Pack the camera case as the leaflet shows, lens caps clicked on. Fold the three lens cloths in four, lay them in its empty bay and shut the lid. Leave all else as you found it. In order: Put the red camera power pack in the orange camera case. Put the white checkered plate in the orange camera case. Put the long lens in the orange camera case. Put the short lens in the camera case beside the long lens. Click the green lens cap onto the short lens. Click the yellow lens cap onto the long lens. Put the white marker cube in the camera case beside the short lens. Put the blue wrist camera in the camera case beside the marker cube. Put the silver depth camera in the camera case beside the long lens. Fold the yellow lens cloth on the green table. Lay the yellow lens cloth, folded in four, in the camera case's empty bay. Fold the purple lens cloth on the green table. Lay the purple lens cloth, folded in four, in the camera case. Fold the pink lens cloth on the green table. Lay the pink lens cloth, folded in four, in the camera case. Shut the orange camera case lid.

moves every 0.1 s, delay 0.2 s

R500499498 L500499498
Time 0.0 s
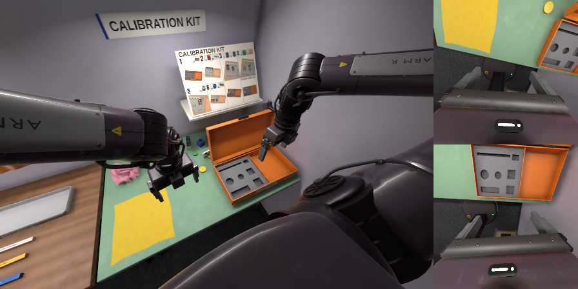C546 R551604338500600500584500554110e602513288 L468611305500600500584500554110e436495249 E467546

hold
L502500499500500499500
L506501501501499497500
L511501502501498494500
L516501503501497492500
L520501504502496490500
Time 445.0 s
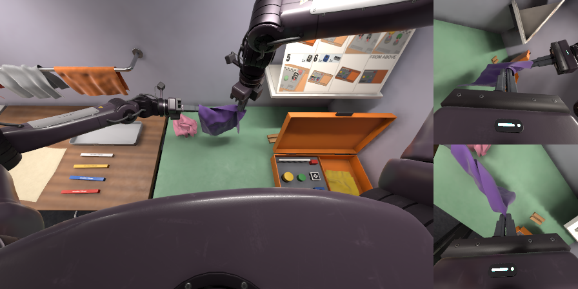C562 R522606345495600504567500575002e585512302 L483617354594528517533414461002e384561278 E494562

R507503499500494501500 L506496505489498509500e511486514
R507503499501494501500 L505496505489498509500e512487515
R507503499501493501500 L505495505489499510500e516484516
R507504498501493501500e506508502 L505495504488499510500
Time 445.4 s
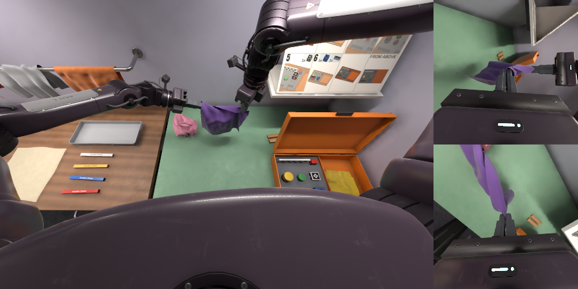C562 R525608344494600504559501581002e587513301 L485615357589544513545414476002e387554283 E494562

R507503498501494501500e507509502 L506494505489498509500
R507504498500494500500e505507501 L506496505489498509500
R506503499500493500500 L505495504489499510500
R506503498501493501500 L504495504489499510500
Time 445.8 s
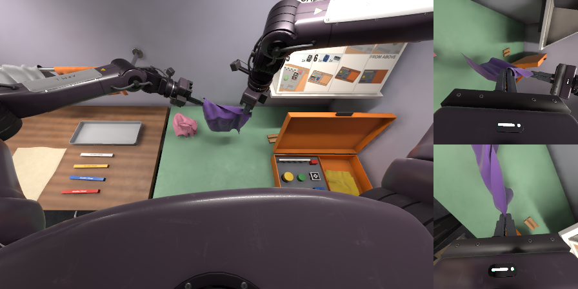C562 R527610344492600505550500586002e591515300 L487614360582557506558419492002e393547289 E494562

R506503498501494501500e506507500 L504496504490498509500
Re503505501 L503497501493499505500
R501500499500499500500
hold
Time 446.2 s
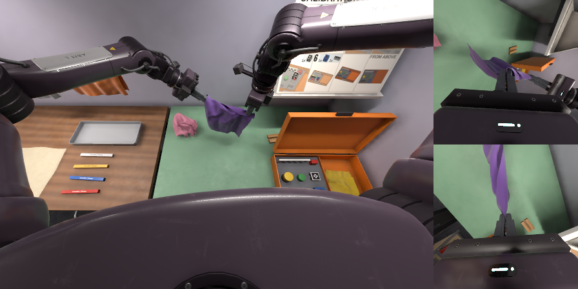C562 R530612344491599504541500591002e594517299 L489612362573569497569427507002e403541296 E494562

hold
hold
hold
hold
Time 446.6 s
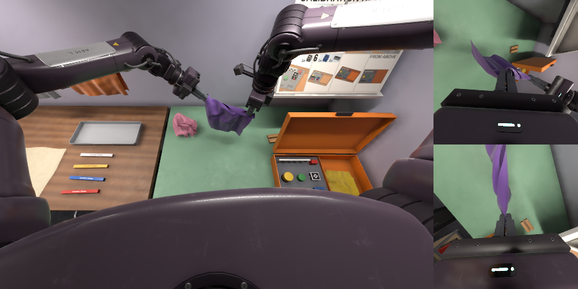C562 R530612344490599504541500591002e594518299 L489612362572569495569429508002e404541296 E494562

hold
hold
hold
hold
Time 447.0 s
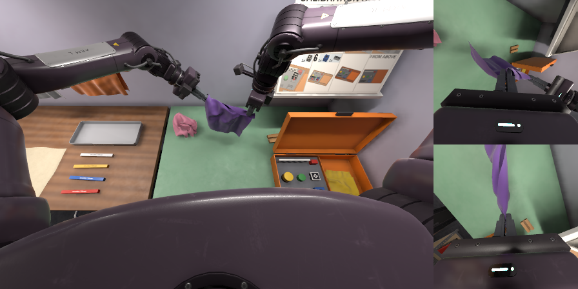C562 R530612344490599504541500591002e594517299 L489612362572569495569428508002e404541296 E494562

hold
hold
hold
hold
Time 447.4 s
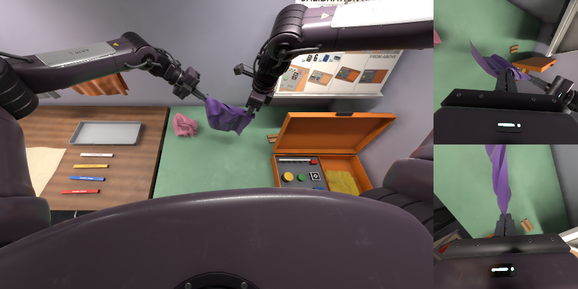C562 R530612344490599504541500591002e594517299 L489612362572569495569428508002e404541296 E494562

hold
hold
hold
hold
